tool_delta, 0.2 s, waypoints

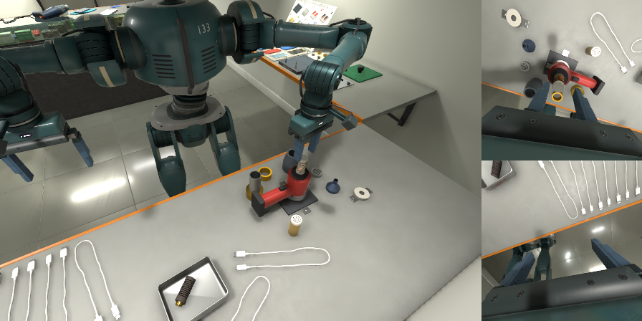R -406 373 370, 0 100 0, -93 0 -37, 110. L 169 433 482, 0 100 0, -80 0 -59, 46. Base. Camera 642, -1 69 72, 100 1 0

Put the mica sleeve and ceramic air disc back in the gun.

R501500500 L524526485500499500500 B500500500
